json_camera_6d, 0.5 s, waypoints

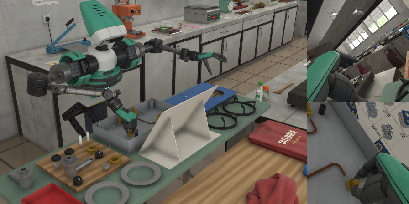R -119 146 1757, -1 92 40, 97 10 -21, 4, tips 14 34 123, 16 59 126, 7 45 62, -10 43 56, -22 42 51. L 393 -214 2125, 69 72 11, -68 58 45, 96, tips 15 12 123, 21 -106 124, 4 -106 125, -13 -107 122, -28 -104 102. Base. Camera 872, 0 -92 -40
{"right": {"position": [-0.119, 0.146, 1.757], "rotation": [0.233, -0.389, 0.891, 0.972, 0.100, -0.211], "gripper": 0.004, "thumb": [0.014, 0.034, 0.123], "index": [0.016, 0.059, 0.126], "middle": [0.007, 0.045, 0.062], "ring": [-0.010, 0.043, 0.056], "little": [-0.022, 0.042, 0.051]}, "left": {"position": [0.393, -0.214, 2.125], "rotation": [-0.262, 0.381, -0.886, -0.679, 0.580, 0.450], "gripper": 0.096, "thumb": [0.015, 0.012, 0.123], "index": [0.021, -0.106, 0.124], "middle": [0.004, -0.106, 0.125], "ring": [-0.013, -0.107, 0.122], "little": [-0.028, -0.104, 0.102]}, "base": [0.000, 0.000, 0.000]}

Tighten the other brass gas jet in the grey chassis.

{"right": {"position": [-0.119, 0.146, 1.756], "rotation": [0.942, -0.131, 0.309, 0.336, 0.378, -0.863], "gripper": 0.000, "thumb": [0.018, 0.043, 0.120], "index": [0.018, 0.045, 0.120], "middle": [0.007, 0.045, 0.063], "ring": [-0.010, 0.043, 0.056], "little": [-0.022, 0.042, 0.051]}, "left": {"position": [0.393, -0.214, 2.126], "rotation": [-0.262, 0.381, -0.886, -0.678, 0.580, 0.450], "gripper": 0.096, "thumb": [0.015, 0.012, 0.123], "index": [0.021, -0.106, 0.124], "middle": [0.004, -0.106, 0.125], "ring": [-0.013, -0.107, 0.122], "little": [-0.028, -0.104, 0.102]}, "base": [0.000, 0.000, 0.000]}
